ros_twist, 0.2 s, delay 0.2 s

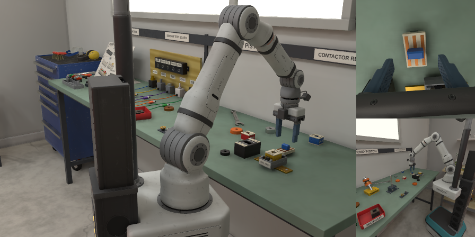R 537 212 75, 0 0 -100, 30 -95 0, 66. Camera -245 -931 567, 28 91 -30, 96 -30 -1

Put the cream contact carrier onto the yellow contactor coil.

twist: {linear: {x: -0.003, y: 0.003, z: -0.107}, angular: {x: 0.00, y: 0.00, z: 0.00}}
gripper: {position: 0.066}
